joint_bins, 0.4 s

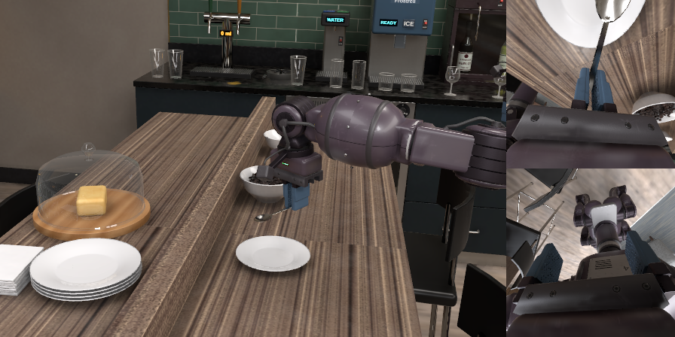R joints 128 36 -59 120 -62 96 -63, 384 60 191, 0 0 -100, 0 -100 0, 94. L joints 120 124 -103 78 106 -95 73, 432 749 96, -2 -7 -100, 99 10 -2, 9. Torso joints 162. Camera -398 1471 552, 76 -56 -34, -59 -81 2

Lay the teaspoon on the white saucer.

128 128 128 128 128 128 128 255 126 133 129 126 128 131 130 0 128
